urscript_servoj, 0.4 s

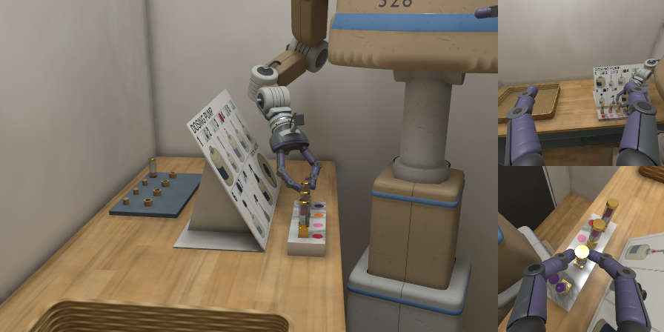R joints -45 10 21 119 -60 -18 91, 175 -217 960, 49 55 -68, 75 -66 0, 15, tips 0 -15 146, 0 17 146. L joints 9 62 -3 141 -38 14 163, 310 132 1329, 29 -95 -15, -96 -29 -3, 126, tips 0 75 146, 0 -74 147. Torso joints 720. Base. Camera 1201 169 1354, -85 -43 -30, -45 89 -1
servoj([-0.7917, 0.1783, 0.3692, 2.0847, -1.0440, -0.3102, 1.5924]) # right
rq_move(224) # right
set_thumb([0.000, -0.015, 0.146]) # right
set_index([0.000, 0.017, 0.146]) # right
servoj([0.1559, 1.0739, -0.0547, 2.4561, -0.6705, 0.2424, 2.8428]) # left
rq_move(0) # left
set_thumb([0.000, 0.075, 0.146]) # left
set_index([0.000, -0.074, 0.147]) # left
set_torso([0.720])
set_base([0.000, 0.000, 0.0000])

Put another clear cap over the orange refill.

servoj([-0.8018, 0.1871, 0.3764, 2.1248, -1.0546, -0.3181, 1.6310]) # right
rq_move(205) # right
set_thumb([0.000, -0.020, 0.146]) # right
set_index([0.000, 0.021, 0.146]) # right
set_base([0.000, 0.000, 0.0004])
